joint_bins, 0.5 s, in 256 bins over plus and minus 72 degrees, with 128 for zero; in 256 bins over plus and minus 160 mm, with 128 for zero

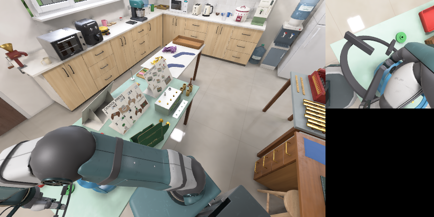R joints -62 41 88 58 13, 273 445 406, -44 -54 -72, 49 53 -70, 47, tips 16 6 125, 15 90 125, 7 45 63. Torso joints 894. Base. Camera 5 132 1063, 55 -36 -76, -55 -84 0

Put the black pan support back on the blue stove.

147 127 131 126 126 85 128 128 128 128 128 128 128 128 128 128 128 128 128
